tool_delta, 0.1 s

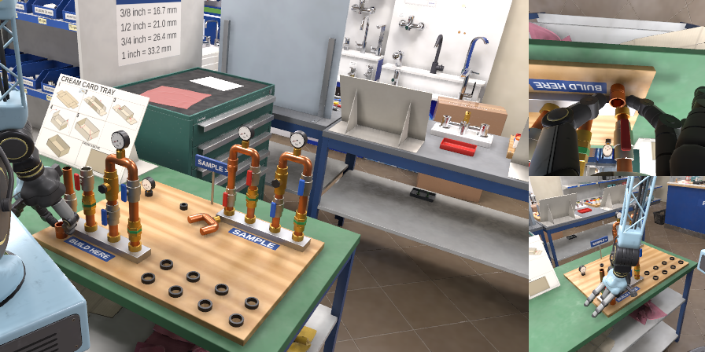R -460 661 1018, 16 94 30, -88 0 48, 33, tips 0 -30 175, 30 124 157, 0 26 177, -30 123 158. Base. Camera 718, 4 42 90, 100 -9 0

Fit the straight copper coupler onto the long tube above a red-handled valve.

R500500504500500500475t500520494i500493506m500471489r500495504 B500500500
